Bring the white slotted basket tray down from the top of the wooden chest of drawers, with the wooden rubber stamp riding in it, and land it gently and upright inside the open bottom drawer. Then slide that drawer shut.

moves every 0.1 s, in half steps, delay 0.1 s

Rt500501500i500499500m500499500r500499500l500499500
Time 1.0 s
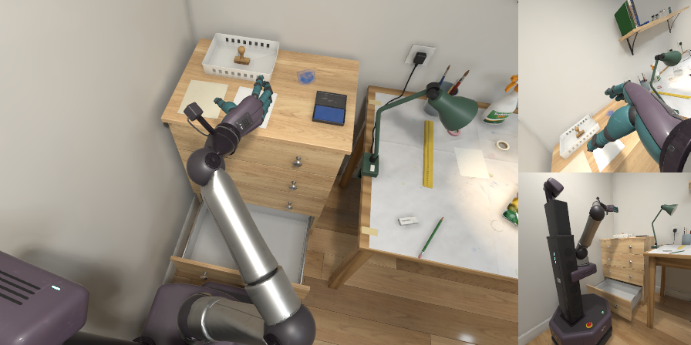C558 R493635392482532593592471528096t515488623i521606624m504606625r487607622l472604602e518665266

R504500505t500512501i500488501m500488500r500488500l500491505
R508500516t500511501i500487501l500492504
R510500518t500515501i500487501m500488500r500489500
Rt500513500i500488500m500488500r500489500l501490504
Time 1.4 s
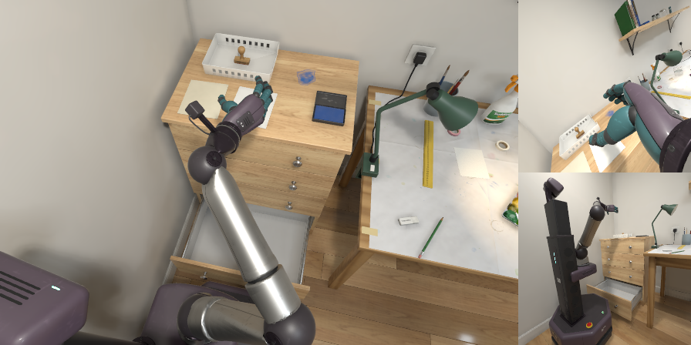C558 R494635393482532593592472528081t515498624i521594625m504596625r487596622l472596607e518665266

R503498503t500513500i500489500m500488500r500488500l500487502
Rt500512500i500490500m500488500r500488500l500487501
Rt500512500i500489500m500488500r500488500l500490500
Rt500510500i500488500m500488500r500488500l500490499
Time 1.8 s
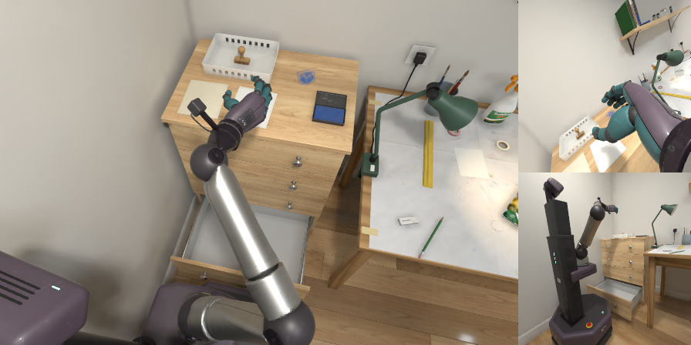C558 R495635395482532593592471528053t515514624i521581626m504581625r488582622l473580609e518665267

Rt500508500i500494500m500495500r500493500l500496500
Rt500502500i500495500m500495500r500495500l500496500
Rt500503500m500497500r500497500l500498500
R499498498t500504499i500495499m500497499
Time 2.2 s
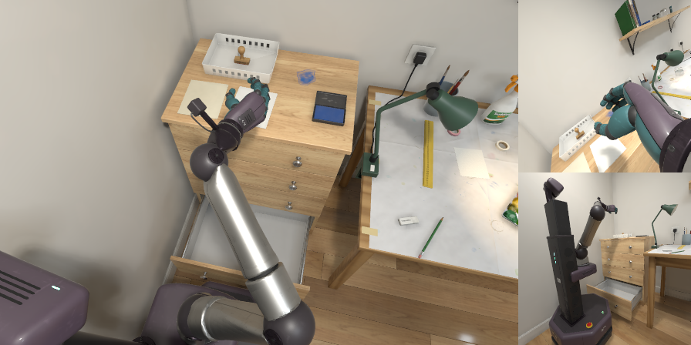C558 R495635395482532593592472528036t515522625i521572626m504573625r488573622l473575609e518665267

Rt501518496i500490498m500494499
Rt500501500i500501500m500499500
Rt500496501
Ri500506501
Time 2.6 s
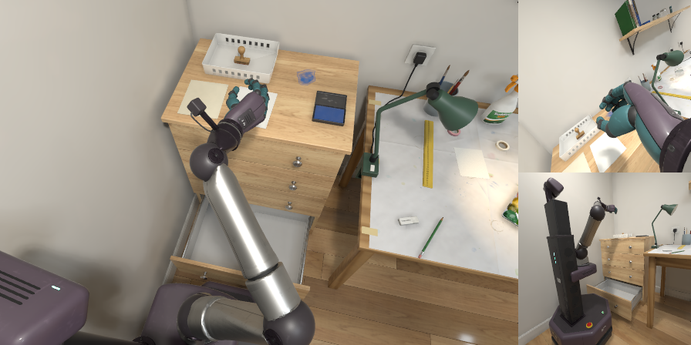C558 R494635394482532593592472528018t516533623i521564624m504568625r488571622l473572609e518665267

hold
hold
R501500502
R505500506
R510500515503500500500
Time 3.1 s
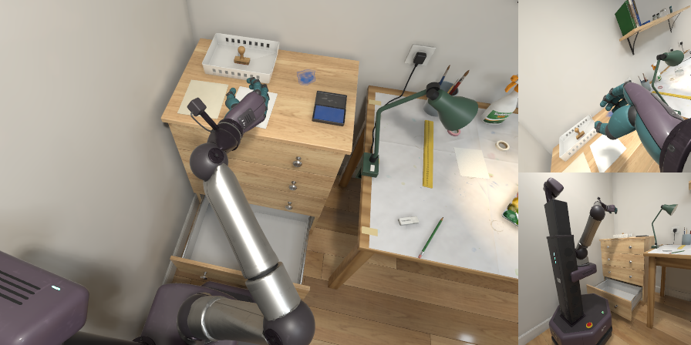C558 R495635395482532593592472528031t515524624i521570625m504569625r488570622l473572609e518665267

R515500527506500501500
R519500539506500501500
R524502548507500499500e507500533
R529506557507500499500e508502540
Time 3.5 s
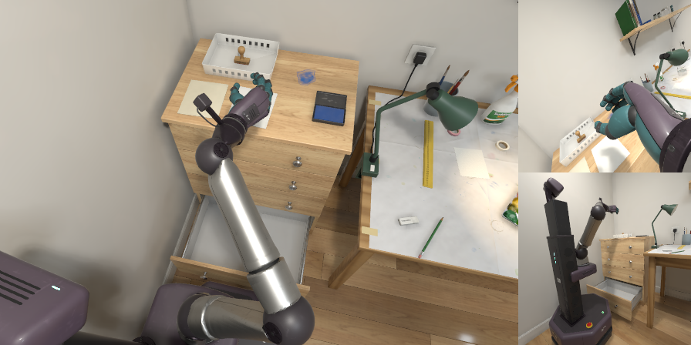C558 R497635400482530594592471527031t515524624i521570625m504569625r488570622l473572609e518664269

R532510567509500498500e508502548
R531514575509500495500
R532516582508498494500
R529522588508498491500
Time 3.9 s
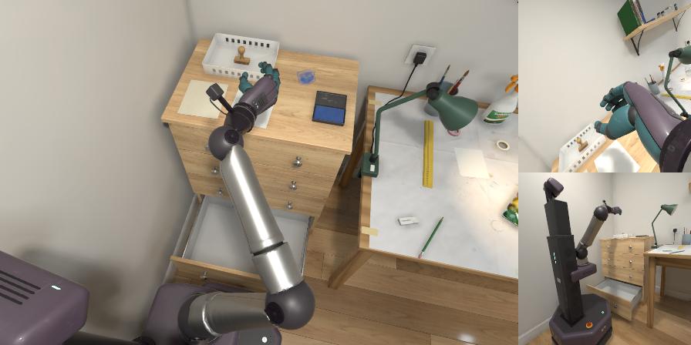C558 R502636410482526595591469526031t515524624i521570625m504569625r488570622l473572609e519664277

R524528595507496489500e494500565
R518536600506494485500e489498569
R511540600505492481500e484496571
R503546601502492477500e480498573
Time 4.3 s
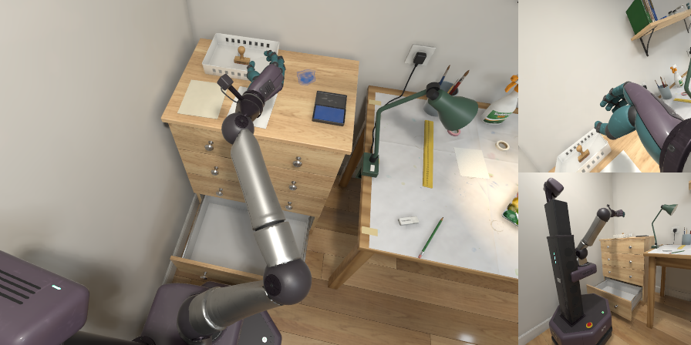C558 R506642429481524595588461528031t515524624i521570625m504569625r488570622l473572609e518664288

R495552600501490473500e475498576
R484558599498486470500e470498577
R476562596494484468500e465498576
R469564591492484465500e459498576
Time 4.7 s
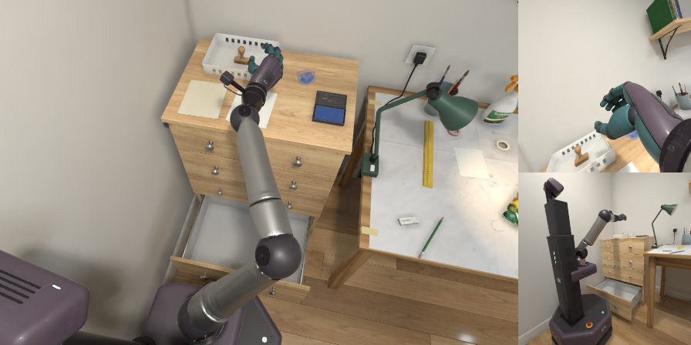C558 R505651446478527594579448533031t515524624i521570625m504569625r488570622l473572609e514664301

R461566584489482462500e454498572
R456568578488482461500e450498568
R454568570484482459500e446498566
R453568562481482458500e443498560
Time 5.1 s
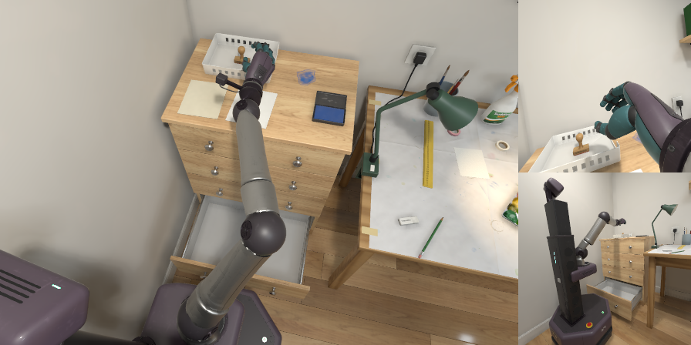C558 R499662459475536590564436543031t515524624i521570625m504569625r488570622l473572609e507664313

R453564552478482458500e441498554
R456558544478484458500e440498550
R460552536478488458500e438500544
R465546529478490461500
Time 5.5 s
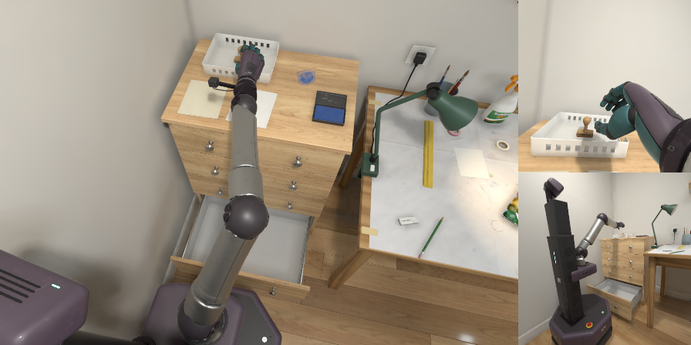C558 R490675470478553582539428558031t515524624i521570625m504569625r488570622l473572609e497664322

R470538523479492463500
R474530516481494464500e445498528
R479522512482496466500
R484516508483498470500
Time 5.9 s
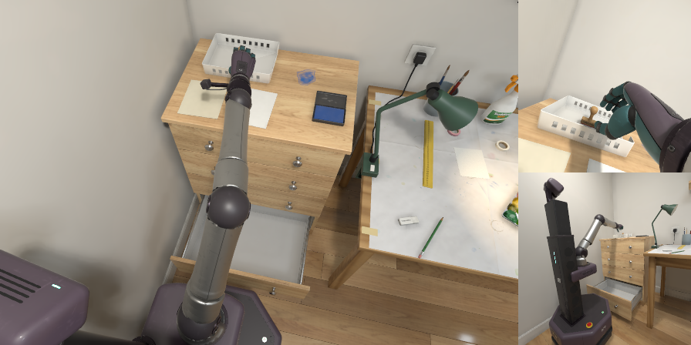C558 R485682473486565575522429567031t515524624i521570625m504569625r488570622l473572609e487663328

R488510505485500473500
R491506502488500476500
R493502501491500479500
R494500499493500485500
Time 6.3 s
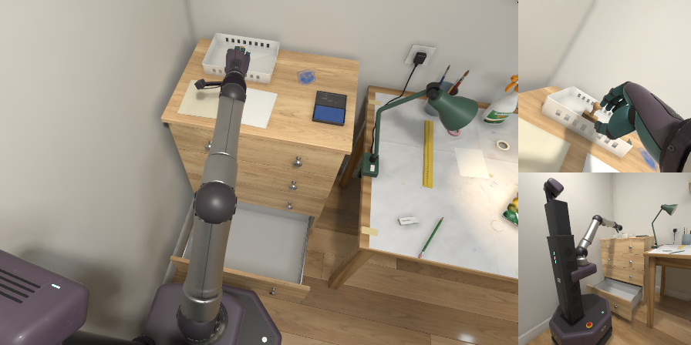C558 R483685475498573568508432573031t515524624i521570625m504569625r488570622l473572609e479663331

R496500498494502489500
hold
R500496497
hold
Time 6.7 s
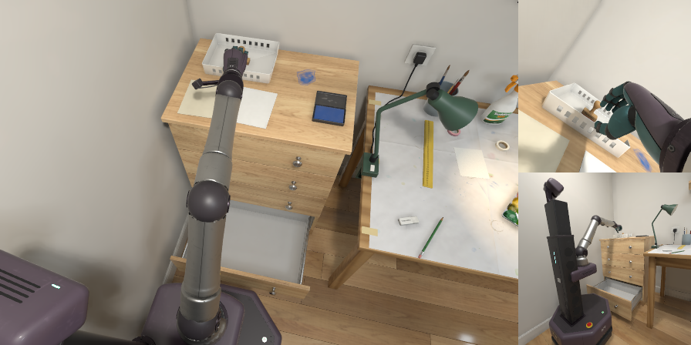C558 R482685475503576565505435575031t515524624i521570625m504569625r488570622l473572609e475663332

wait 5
R503498497
hold
hold
hold
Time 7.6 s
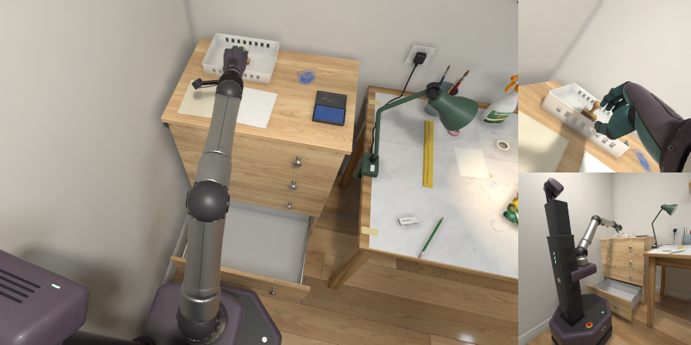C558 R483685475503576565505435575031t515524624i521570625m504569625r488570622l473572609e475663332

R502500499
R504512507502498499500
R507526520
R510542531
R509552536
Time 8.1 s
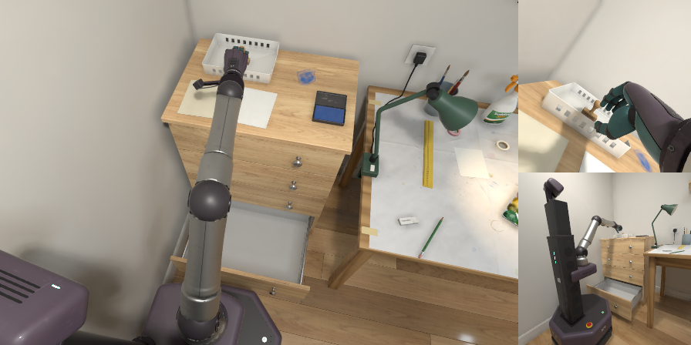C558 R483686475503575566504434575031t515524624i521570625m504569625r488570622l473572609e476664333

R507556528
R506556516500498500500
R504548507
R504538502
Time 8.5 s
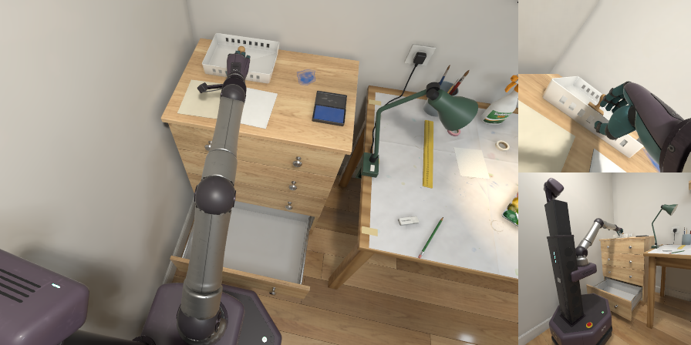C558 R484696481503575566503434575031t515524624i521570625m504569625r488570622l473572609e478669338

R500524500
hold
hold
hold
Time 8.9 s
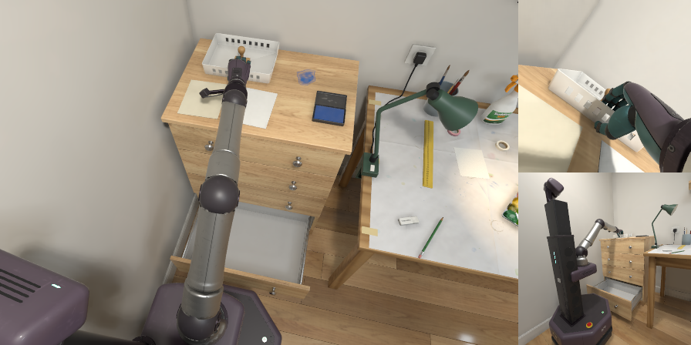C558 R484701482503575566503434575031t515524624i521570625m504569625r488570622l473572609e480671339

hold
Rt500506500i500495500m500495500r500495500l500495500
hold
Rt500506500i500494500m500495500r500494500l500495500
Rt500505500i500494500m500495500r500494500l500495500
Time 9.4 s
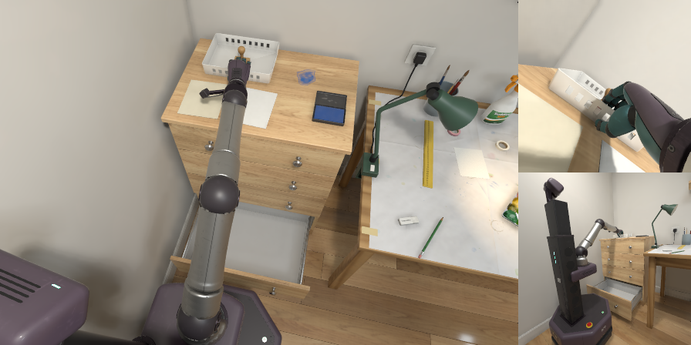C558 R484701482503575566503434575022t515528624i521566626m504565625r488566622l472568609e480671339

Rt500504500i500494500m500495500r500495500l500495500
Rt500504500i500494500m500495500r500494500l500495500
Rt500505500i500494500m500495500r500494500l500495500
Rt500505500i500499500m500495500r500494500l500495500
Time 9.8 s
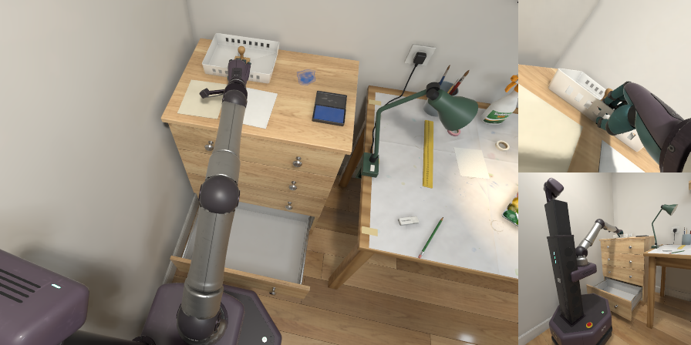C558 R484701482503575566503434575013t515533625i521560626m504560625r488560622l472563609e480671339

Rt500505500i500500499m500495500r500494500l500495500
Rt500500499m500495500r500494500l500495500
Rm500495500l500495500
Rt500510497i500493499m500499499l501499500
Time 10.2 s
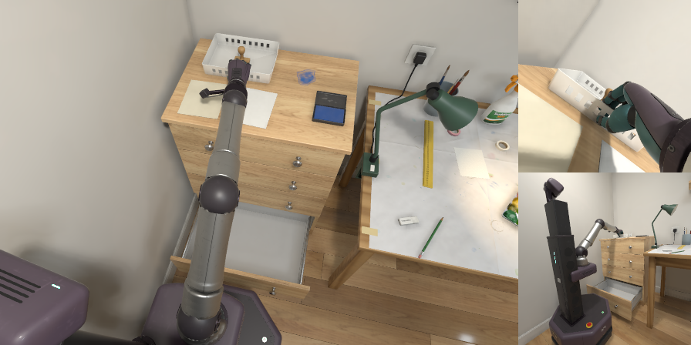C558 R484701482503576565503434575007t515536625i521560626m504554625r487553622l472557609e480671339

Rt501520494i499489497m500498498l501498500
Rt502525491i499486496m500497497l501497499
Ri499487495m500496497l500497499
Ri499486495m501495497r500497498l501497499
